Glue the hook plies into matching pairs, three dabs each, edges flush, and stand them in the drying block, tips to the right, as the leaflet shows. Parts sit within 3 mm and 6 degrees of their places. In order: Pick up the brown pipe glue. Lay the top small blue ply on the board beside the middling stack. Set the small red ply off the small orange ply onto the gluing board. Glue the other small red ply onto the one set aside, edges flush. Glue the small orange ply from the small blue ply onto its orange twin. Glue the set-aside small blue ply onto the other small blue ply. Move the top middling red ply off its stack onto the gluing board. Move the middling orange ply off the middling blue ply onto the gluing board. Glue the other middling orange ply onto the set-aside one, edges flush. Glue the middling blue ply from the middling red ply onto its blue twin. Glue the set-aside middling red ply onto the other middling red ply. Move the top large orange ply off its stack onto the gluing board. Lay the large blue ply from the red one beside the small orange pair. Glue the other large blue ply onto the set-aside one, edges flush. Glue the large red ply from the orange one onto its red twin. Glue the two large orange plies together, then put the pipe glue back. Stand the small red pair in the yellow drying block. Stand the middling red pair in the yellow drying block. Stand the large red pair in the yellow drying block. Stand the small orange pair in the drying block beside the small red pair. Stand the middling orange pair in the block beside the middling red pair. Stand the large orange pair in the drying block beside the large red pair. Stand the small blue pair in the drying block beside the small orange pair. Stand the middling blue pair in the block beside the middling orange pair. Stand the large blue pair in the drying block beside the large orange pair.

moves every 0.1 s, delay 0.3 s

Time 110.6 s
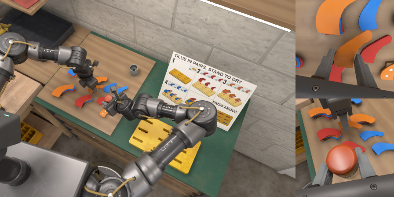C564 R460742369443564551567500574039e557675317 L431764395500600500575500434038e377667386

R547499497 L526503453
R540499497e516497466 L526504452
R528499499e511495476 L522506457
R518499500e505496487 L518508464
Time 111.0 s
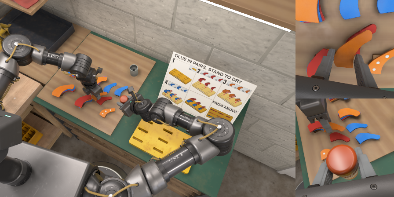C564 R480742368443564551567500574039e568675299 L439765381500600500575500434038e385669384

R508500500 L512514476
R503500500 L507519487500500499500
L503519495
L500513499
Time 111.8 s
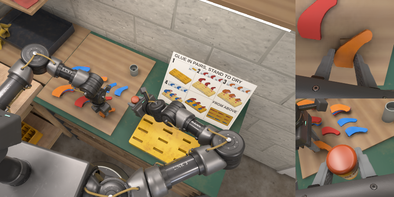C564 R488741368443564551567500574039e571674293 L448773365500600500575500434038e396676381

hold
hold
L499499500
hold
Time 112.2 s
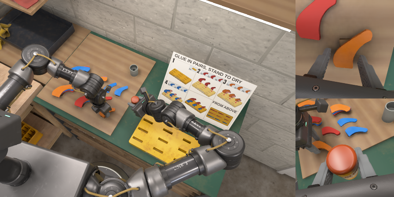C564 R488742368443564551567500574039e571674293 L448774365500600500575500434052e396677381

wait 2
L500492500
L500484500
L500477504500499500500e498480500
L499476510500498500500
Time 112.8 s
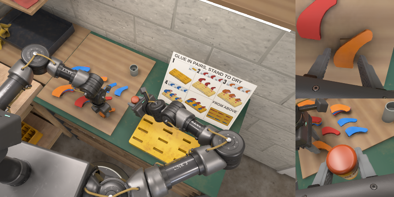C564 R488742368443564551567500574039e571674293 L448773365500600500575500434052e396676381

L500482521500495500500
L500490532500493500500
L501497543500491500500
L501499550500489500500
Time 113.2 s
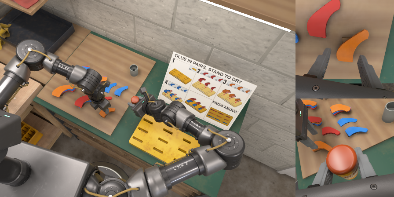C564 R488741368443564551567500574039e571674293 L448764370500600500578500438052e394669381

L502500552500488500500
L502500550500489500500
L501500543501491500500
L501500535501492500500
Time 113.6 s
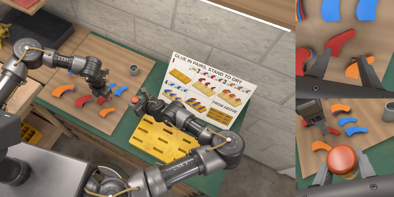C564 R488742368443564551567500574039e571674293 L448764387500600500586500448052e392669382

L501500524501494500500
L500500515
L500499507
hold
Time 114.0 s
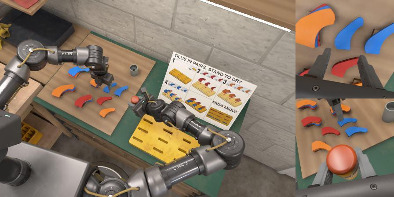C564 R488741368443564551567500574039e571674293 L448764402500600500591500458052e396671381

L500499500500499500500
hold
hold
L500510499
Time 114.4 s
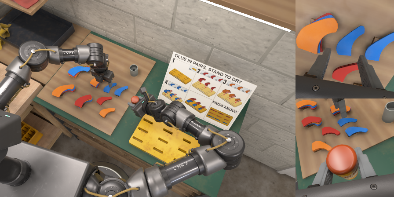C564 R488741368443564551567500574039e571674293 L448763404500600500591500459052e396671380

L500519499
L499527499
L499528500
L499523500
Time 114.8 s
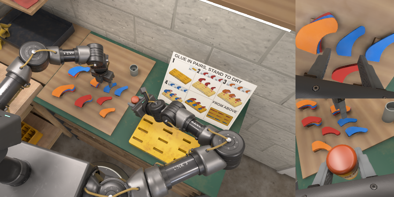C564 R488741368443564551567500574039e571674293 L449767404500600500591500460052e397674380

L500515500
L500506500
hold
L500500500
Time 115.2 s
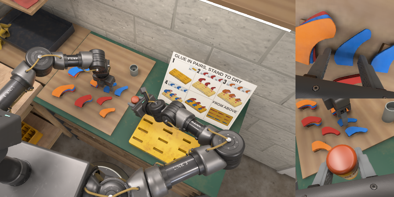C564 R488742368443564551567500574039e571674293 L448776404500600500592500460052e398680380

hold
L500500500500499500481
hold
hold
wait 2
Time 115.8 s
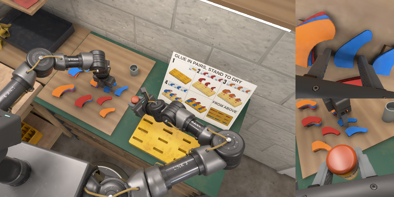C564 R488741368443564551567500574039e571674293 L448777404500600500592500460048e398681379

hold
L500500500500500500493
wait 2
L499492500
R499499501 L499483500
R493499507 L498473501
R485500515 L497470502500498500500
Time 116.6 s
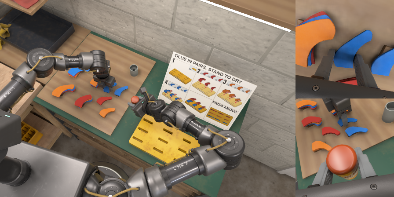C564 R488741368443564551567500574039e571674293 L448777404500600500592500460038e398680379

R474500528 L492474507500495500500
R466501539 L487484512500492500504
R460500546 L481494517499489500500
R460501547500500500500e464499552 L477499521499486500500
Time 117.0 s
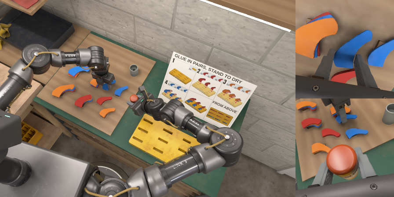C564 R485742371443564551567500574039e568674300 L448766404500600501592500462038e395673381

R462500543 L478500520500486500500e485499507
R467500537 L482499516501489500500
R475497527 L488498512501492500500
R485500517 L492501506500495500500
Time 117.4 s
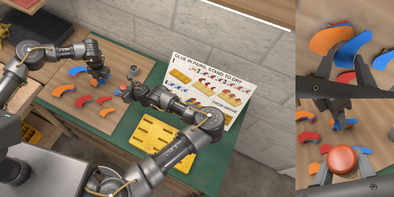C564 R469742389443565551566500575039e554674321 L440764411500600500597500478038e389673383

R494499508 L496499503
L499499501500499500500
R500499500
hold
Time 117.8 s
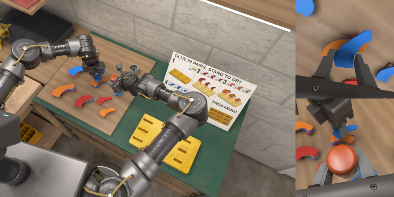C564 R460742399443564551567500575039e546674328 L435764415500600500599500487038e387672384

hold
hold
R500512500
R499524499
